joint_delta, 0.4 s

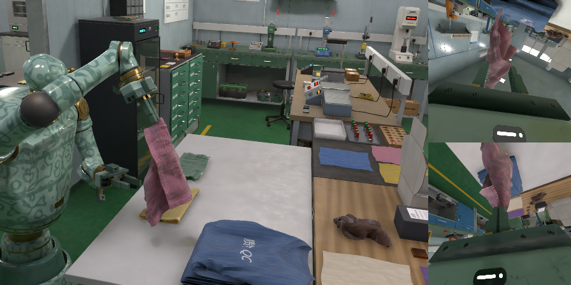R joints 136 21 -84 83 134 -127 116, 565 -107 1237, 52 -9 -85, 18 98 1, 2. L joints 27 6 -60 126 -26 -66 70, 471 -60 988, 92 -38 5, 38 92 -10, 42. Torso joints 249. Base. Camera 974 -1239 1599, -18 92 -34, 98 21 5

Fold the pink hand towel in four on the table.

R550419420427547486617498 L474411494383311507613500 B500500500
